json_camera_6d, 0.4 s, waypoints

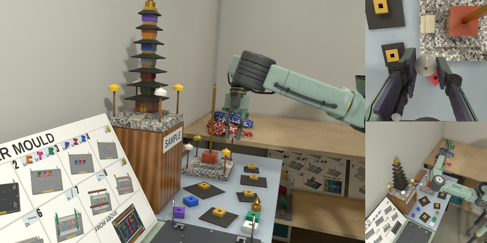R 187 48 1240, -13 99 -4, -95 -11 28, 28. Base. Camera 427, 5 -98 -21
{"arm": {"position": [0.187, 0.048, 1.240], "rotation": [-0.273, -0.073, -0.959, -0.954, -0.111, 0.280], "gripper": 0.028}, "base": [0.000, 0.000, 0.000]}

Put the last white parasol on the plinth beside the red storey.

{"arm": {"position": [0.186, 0.050, 1.239], "rotation": [-0.283, 0.016, -0.959, -0.954, -0.112, 0.279], "gripper": 0.021}, "base": [-0.001, 0.000, 0.000]}
